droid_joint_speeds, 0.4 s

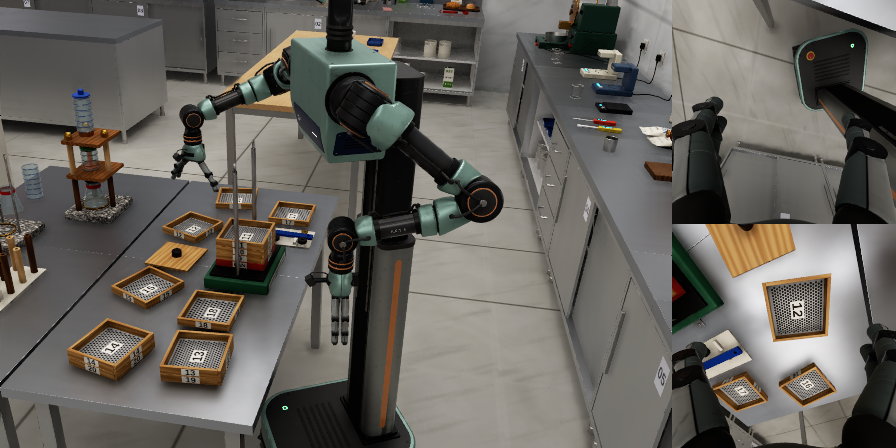R joints -21 68 93 67 -70 55, 351 -551 196, 0 0 -100, 62 -79 0, 126, tips 0 -92 135, 12 91 136, -12 90 136. L joints -59 24 137 12 -77 92, 124 278 163, 0 1 -100, -27 -96 -1, 126, tips 0 75 145, 12 -74 147, -12 -74 147. Torso joints 846. Base. Camera 588 1489 1085, -31 -84 -45, -94 32 4

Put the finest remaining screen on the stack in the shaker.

[0.00, 0.00, 0.01, -0.01, -0.01, 0.01, 0.00, 0.000, 0.000, 0.000, 0.000, 0.000, 0.000, 0.000, 0.000, 0.000, 0.00, 0.02, 0.00, 0.01, 0.00, 0.01, 0.00, 0.000, 0.000, 0.000, 0.000, 0.000, 0.000, 0.000, 0.000, 0.000, 0.000, 0.010, -0.060, -0.117]
